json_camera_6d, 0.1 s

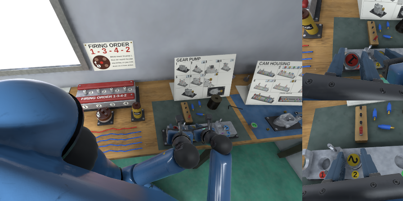R 234 148 737, -17 -10 98, 97 -18 15, 36. L 115 128 627, 3 -17 98, 100 9 -2, 36. Base. Camera 768, 0 -63 -78
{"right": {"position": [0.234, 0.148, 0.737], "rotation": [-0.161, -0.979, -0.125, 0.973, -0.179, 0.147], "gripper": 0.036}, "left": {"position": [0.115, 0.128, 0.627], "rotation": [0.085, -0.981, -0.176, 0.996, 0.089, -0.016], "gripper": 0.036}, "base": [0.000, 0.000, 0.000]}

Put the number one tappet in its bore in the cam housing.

{"right": {"position": [0.234, 0.154, 0.743], "rotation": [-0.162, -0.979, -0.125, 0.973, -0.180, 0.147], "gripper": 0.000}, "left": {"position": [0.114, 0.128, 0.628], "rotation": [0.074, -0.982, -0.175, 0.997, 0.076, -0.005], "gripper": 0.000}, "base": [0.000, 0.000, 0.000]}
